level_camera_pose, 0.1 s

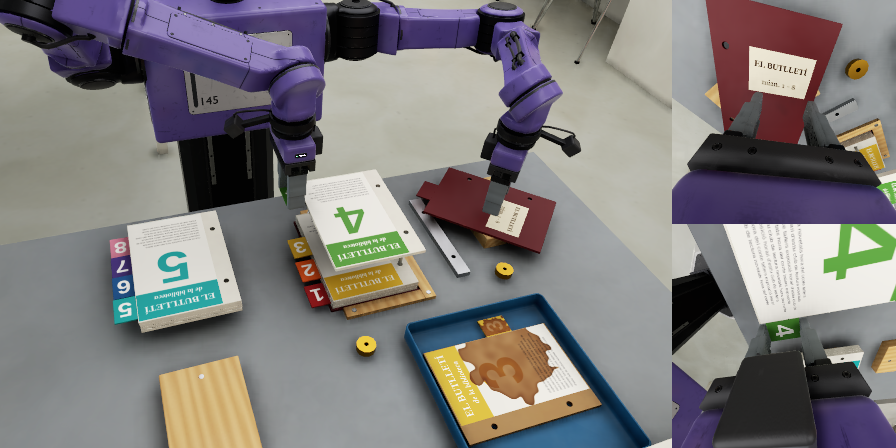R -39 620 745, 0 100 0, 33 0 -95, 43. L 326 650 792, 0 100 0, -44 0 -90, 58. Base. Camera 726, 4 68 73, 100 -6 0
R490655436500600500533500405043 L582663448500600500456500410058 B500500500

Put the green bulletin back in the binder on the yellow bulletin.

R490658436500600500533500405033
